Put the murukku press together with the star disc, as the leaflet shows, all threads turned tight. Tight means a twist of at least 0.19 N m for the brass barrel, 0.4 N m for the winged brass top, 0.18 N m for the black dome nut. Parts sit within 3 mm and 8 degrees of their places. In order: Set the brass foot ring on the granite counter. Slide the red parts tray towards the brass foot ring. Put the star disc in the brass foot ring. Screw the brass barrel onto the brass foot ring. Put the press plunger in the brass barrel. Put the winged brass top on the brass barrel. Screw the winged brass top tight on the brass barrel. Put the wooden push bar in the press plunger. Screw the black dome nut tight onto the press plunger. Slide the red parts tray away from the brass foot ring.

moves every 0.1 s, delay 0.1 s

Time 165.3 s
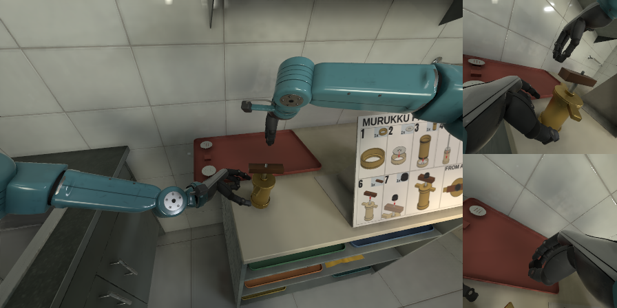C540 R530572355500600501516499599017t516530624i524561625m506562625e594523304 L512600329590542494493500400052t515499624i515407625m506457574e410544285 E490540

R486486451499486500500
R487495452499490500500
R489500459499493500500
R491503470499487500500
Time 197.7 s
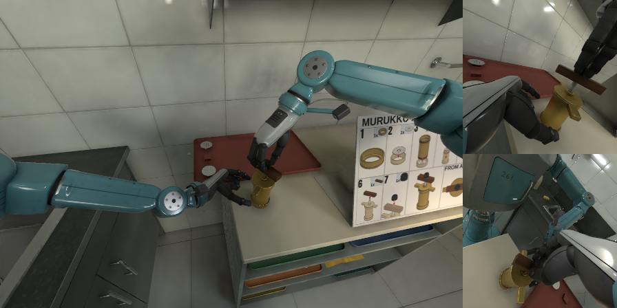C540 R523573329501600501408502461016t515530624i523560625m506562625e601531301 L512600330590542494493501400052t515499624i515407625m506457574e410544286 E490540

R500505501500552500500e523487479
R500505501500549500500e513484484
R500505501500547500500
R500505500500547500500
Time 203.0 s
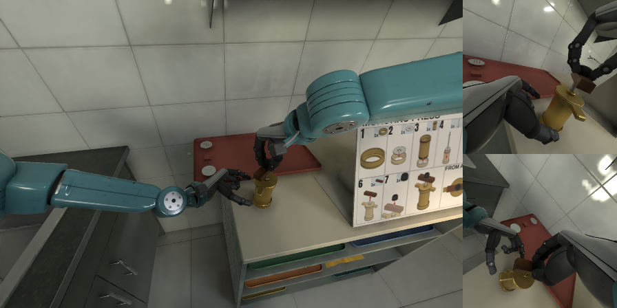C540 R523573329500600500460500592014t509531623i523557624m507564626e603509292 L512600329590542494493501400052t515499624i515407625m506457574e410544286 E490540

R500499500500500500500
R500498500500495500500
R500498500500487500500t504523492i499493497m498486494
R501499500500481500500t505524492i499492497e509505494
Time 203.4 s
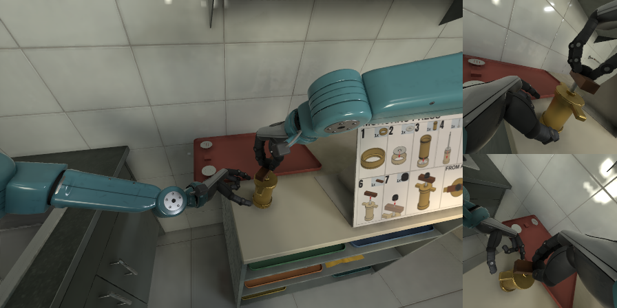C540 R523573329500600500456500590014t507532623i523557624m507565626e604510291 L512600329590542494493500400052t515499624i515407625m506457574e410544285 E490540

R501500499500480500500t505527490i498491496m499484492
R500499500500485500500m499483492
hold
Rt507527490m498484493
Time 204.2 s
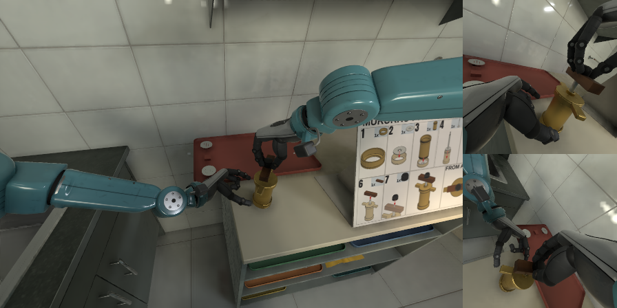C540 R523572328500600500436500576014t507531623i523556623m506564626e608512289 L512600329590542494493501400052t515499624i515407625m506457574e410544285 E490540

R500500500t501506499i500498500m500496499 Lt500495501i500507501m500500499
R500501500t500499500i500501500m500501500 Lt501484500i501517500m500500497
Rt500499500i500502500m499502500 Lt500496500i500505500m500499500
Ri500502500m500502500 L501502500t500503500i500495500m500500501
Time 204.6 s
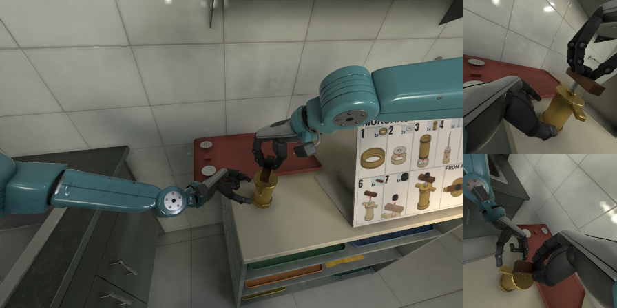C540 R523573328501600500436500577018t507529624i523557624m507565626e608512289 L512600329590542494493501400036t515489625i516419626m506457573e410544286 E490540

R500499500t500499500i500503500m500503500 L506507500t500507500
Rt502495500i500507501m500506500 L511512500500501500500
R502498501t506492500i500511501m500506499 L513515500
R503497501500498500500t507494500i501510501 L513516500
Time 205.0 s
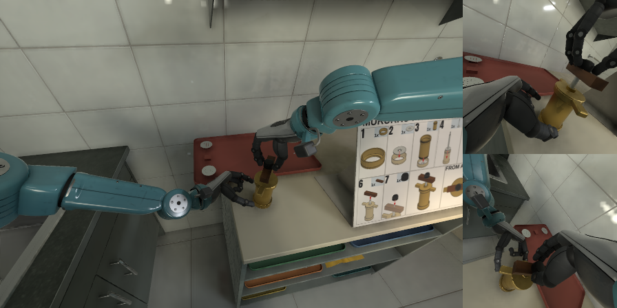C540 R523572328501600500436500577024t507526624i523561624m507569626e608512289 L514602329590542493492501400046t515495625i515412626m506457574e412546286 E490540

R503497501500493500500i501507501m500501500 L514515500499500500500
R502499501500488500500t503500500 L514513500
R502500501500485500500 L514511499
R501500500500485500500t501501501i500501500 L512508499
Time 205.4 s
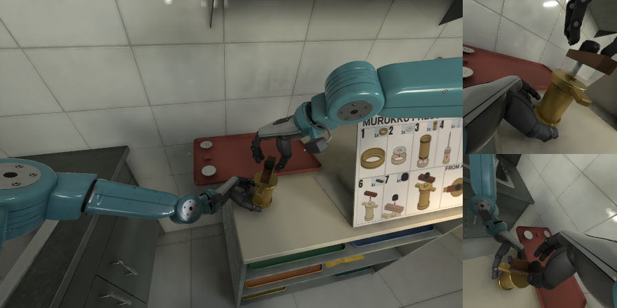C540 R524571329501600500427500568036t514521624i524571625m507572626e610514288 L521609329590542492492499400046t516495625i515411626m506457574e418552288 E490540

R501499501500485501500 L507505499
R501499501500482500500
R501500500499471500500e501518507
R501500500500465500500
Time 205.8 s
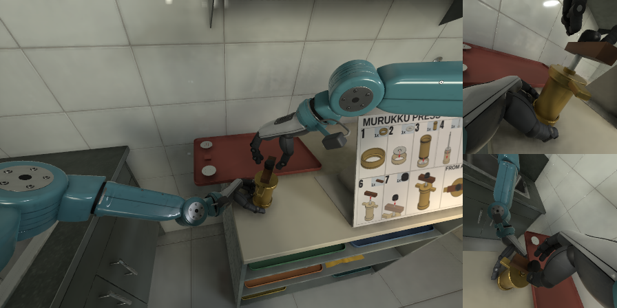C540 R524571329501600500412500547036t515521625i524572625m507572626e612517288 L523611329590542493492500400046t516495625i515411626m506457573e421554288 E490540

R501500500500475501500 L502500500m500500501
hold
hold
Lm499499502
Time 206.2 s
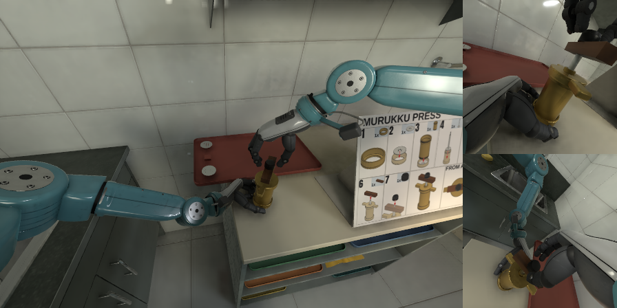C540 R525571329500600500402500520036t515521625i524572625m507572626e611523291 L523611329590542492492499400046t516495625i515411626m506457573e421554288 E490540

Rt500502500i500499500m500499500 Lt500502500i500499500
Rt500506500i500495500m500494500 Lt500497500i500503500m500500501
R502501501 L502500500
Rt500506500i500495500m500494500 Li500503500
Rt500505500i500495500m500494500 Lt500497500i500504500
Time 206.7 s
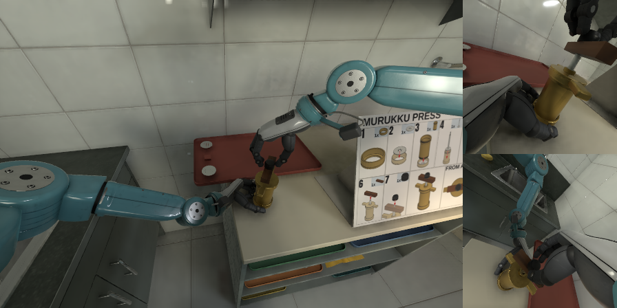C540 R525571329500600500402500520026t515526625i524568625m507567626e611523291 L524611329590542492492499400043t516493625i515414626m506457574e421554288 E490540

Rt500500499i500495500m500494500 L501500499
Ri500494500m500494500 Lt500498500i500503500
Rt500502499i500499499m500499499 Lt500497500i500504500
Rt502519496i499494498m499494497 Li500504500
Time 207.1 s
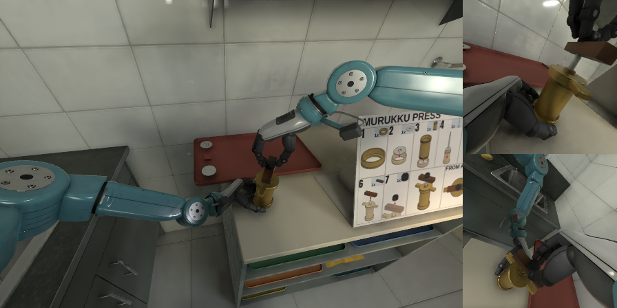C540 R525571329500600500402500520021t515526624i524562626m507561626e611523291 L524611329590542492492499400039t516491625i515417626m506457574e421554289 E490540

Rt504533489i498488496m499488494 Lt500502500i500499500
Rt505539483i497482493m499482491 Lt500487499i501514498m500500499
Rt504536483 Lt501471495i502529494m500500497
Rt504536483i496479492m499481491 Lt503461490i504538489
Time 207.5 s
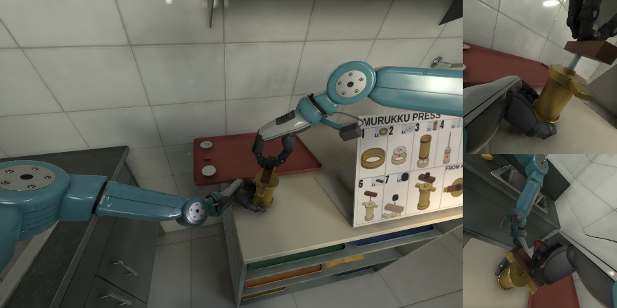C540 R525571329500600500402500520016t515531624i525563625m507561625e611523291 L524611329590542492492499400036t515489625i515420625m506457573e421554288 E490540

Ri496480492 L500500500m500500497
R500499499500500499500 Lt503460489i505540487m500500497
Lm500500497
Lm500500497
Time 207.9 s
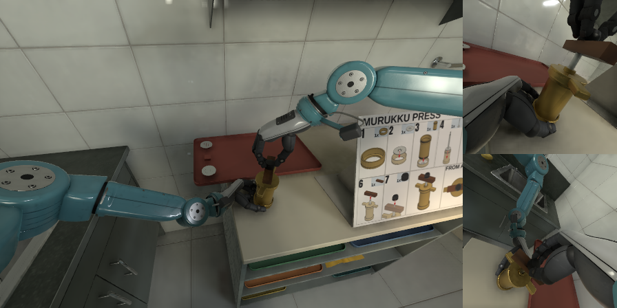C540 R525571329500600500402500520016t515531624i526562625m509561625e611523291 L524611329590542492492499400034t516487625i518420626m506457569e421554289 E490540

L500499502
Lt503461489m500500497
L499499501501500500500
Rt506537482m496481490 Lt504460489m500500497
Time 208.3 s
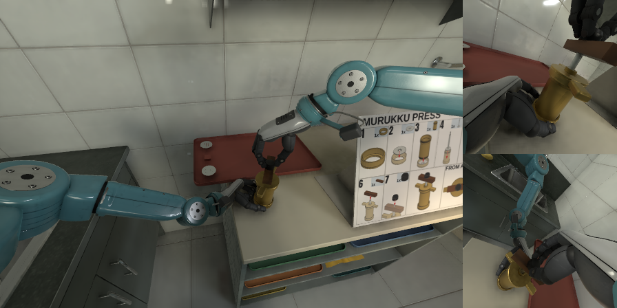C540 R525571329500600500402500520016t515531624i526562625m509561625e611523291 L524611329590542492492499400034t515488625i519420626m506456566e422554289 E490540

hold
R500500500
R500503500 L500499500m500499499
R500506500i495480492m502484492
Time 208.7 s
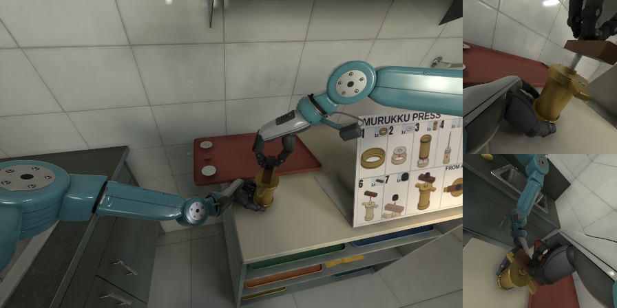C540 R525571329500600500402500520014t515532624i525563625m503558624e611523291 L524611329590542492492499400034t516488625i519420626m506456563e421554289 E490540

R500509500
R500511500
hold
hold
Lt505461489
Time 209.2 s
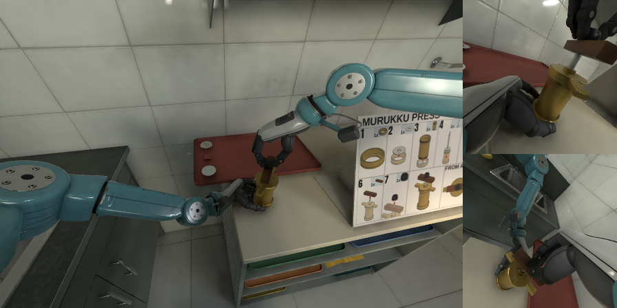C540 R525572330499600501402499521014t516531624i523563625m506559625e611523291 L524611329590542492492499400035t516487625i518420626m506455563e421554289 E490540

R501504498
R501499498499497499500
R500498499499480499500
R500498500499461499500
R499499500499451500500e473508524
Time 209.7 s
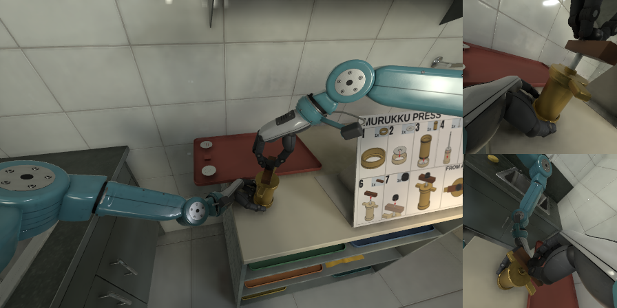C540 R525571329501600501400501509015t518532624i523563626m506559625e610524292 L524611329590542492492499400035t516487625i519420626m506455563e421554289 E490540

R499500499500453500500t502536483
R499503499500469500500
R500506500
R500508500 Lt506460489
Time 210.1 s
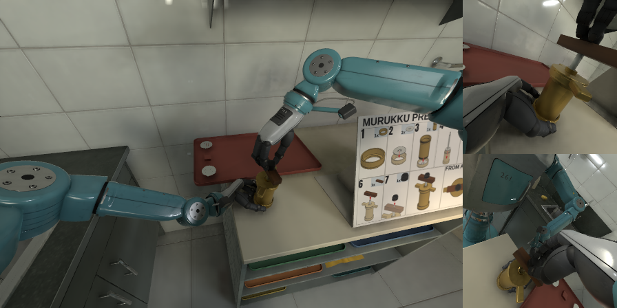C540 R525572329500600500413500451015t518532624i523564626m506559625e600528301 L524611329590542492492500400035t516487625i519420626m506455563e422554288 E490540

R501510500500503499500
R501511500500516499500e512499492
R501511500500530499500e522496484
R502510499499537499500e523495482
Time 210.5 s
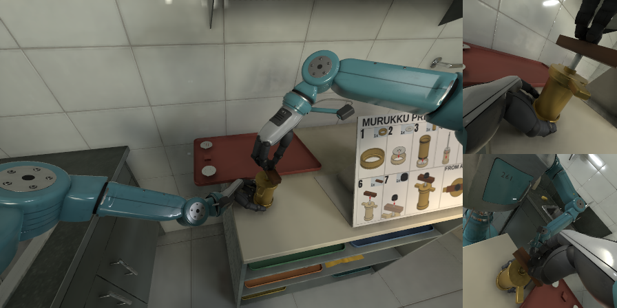C540 R525572330499600501410499457015t517531624i523563625m506558624e602528300 L524611329590542492492499400035t517487625i518420626m506455563e422554289 E490540

R501510499499537499500
R501510499499533499500
R501510499499528500500
R501509499499517500500
